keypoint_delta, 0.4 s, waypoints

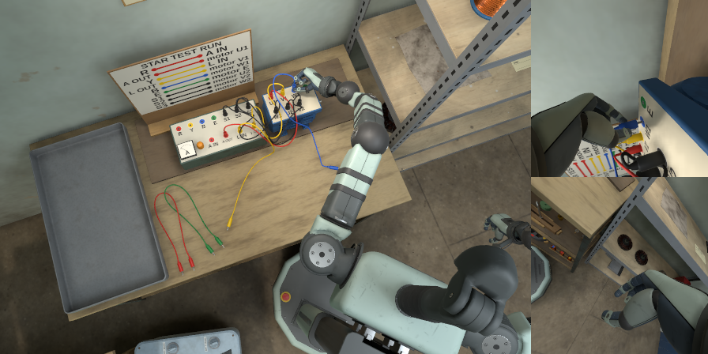R 688 1297 136, 2 95 -33, -9 33 94, 17, tips 13 18 105, 13 60 106, 5 36 62, -8 34 55. L 95 1264 617, -73 67 -10, 28 16 -95, 1, tips 10 -29 104, 14 -49 105, 6 -38 53, -8 -36 47. Base. Camera 2268, 0 97 24, 100 0 0

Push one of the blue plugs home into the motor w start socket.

R500500500500501505501499496t500500500i500500500m501500499r500500500 L503503500500500504503502496t505482493i503518492m500500500r500501500 B500500500
